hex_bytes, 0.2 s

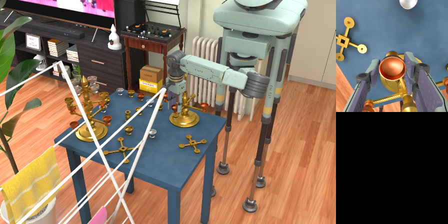R 37 904 1393, 0 100 0, -67 0 74, 39. Base. Camera 1044, 0 56 83, 100 0 0

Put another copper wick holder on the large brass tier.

8017FB864800800800BF9800800800
